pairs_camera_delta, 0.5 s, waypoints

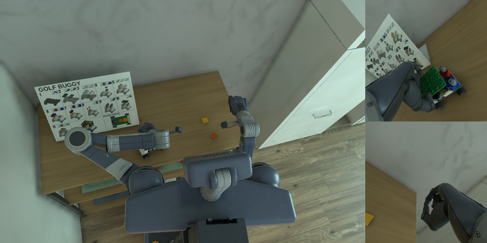R 242 -85 1338, -11 -4 99, -10 -99 -5, 0, tips 18 40 105, 20 51 107, 7 44 67, -10 42 60, -22 40 55. L -156 81 1255, -16 51 84, 45 80 -40, 30, tips 17 -17 106, 16 -79 105, 6 -45 63, -10 -42 56, -22 -42 51. Base. Camera 1268, 9 -47 -88

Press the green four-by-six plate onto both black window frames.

R: position x=-1 y=-1 z=+2 rotation rx=-0.1 ry=+0.0 rz=+0.0 thumb thumb_x=+0 thumb_y=+2 thumb_z=-1 index index_x=+0 index_y=-2 index_z=-1 middle middle_x=+0 middle_y=+0 middle_z=+0 ring ring_x=+0 ring_y=+0 ring_z=+0 little little_x=+1 little_y=+0 little_z=+0 | L: position x=-1 y=-1 z=+4 rotation rx=-0.5 ry=+0.3 rz=-0.3 grip=-15 thumb thumb_x=-1 thumb_y=-5 thumb_z=-1 index index_x=+1 index_y=+7 index_z=+1 middle middle_x=+0 middle_y=+0 middle_z=+0 ring ring_x=-1 ring_y=+0 ring_z=+0 little little_x=+0 little_y=+0 little_z=+0 | base forward=+0 left=+0 turn_left=+0.0
